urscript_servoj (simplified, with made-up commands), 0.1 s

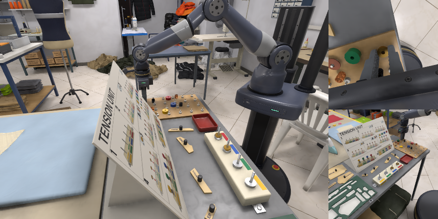R joints 44 63 51 0 66 -5, 498 -420 22, 0 0 -100, -62 -78 0, 20. Torso joints 520. Base. Camera 1023 185 419, -64 -58 -50, -66 75 -2
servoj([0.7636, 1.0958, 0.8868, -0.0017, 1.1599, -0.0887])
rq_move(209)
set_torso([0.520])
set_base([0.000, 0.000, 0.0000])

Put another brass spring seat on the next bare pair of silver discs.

servoj([0.7634, 1.0832, 0.8850, -0.0016, 1.1742, -0.0885])
rq_move(223)
set_base([0.000, 0.000, 0.0001])
